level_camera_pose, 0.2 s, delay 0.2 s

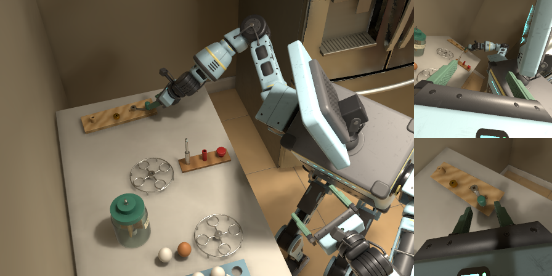R -224 1296 1382, -67 68 28, 40 1 92, 50. L 261 1004 685, -47 7 88, 81 -36 46, 110. Base. Camera 1372, -1 74 67, 100 1 0
R444824596433568528540501592050 L565751421453507588581464546110 B500500500

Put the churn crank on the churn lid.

R436831598433568528540501592036
